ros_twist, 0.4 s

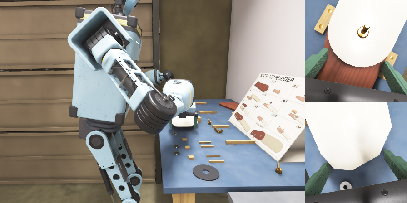R 325 -102 28, 7 33 -94, 98 -18 1, 104. L 321 364 31, 13 -41 -90, -96 -27 -1, 104. Base. Camera 193 -959 348, -1 97 -23, 100 1 -2

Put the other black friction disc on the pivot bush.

right_twist: {linear: {x: 0.026, y: 0.003, z: 0.166}, angular: {x: 0.10, y: -0.05, z: -0.10}}
right_gripper: {position: 0.093}
left_twist: {linear: {x: 0.019, y: -0.024, z: 0.176}, angular: {x: -0.02, y: -0.06, z: 0.15}}
left_gripper: {position: 0.104}
cmd_vel: {linear: {x: 0.000, y: 0.000}, angular: {z: 0.000}}
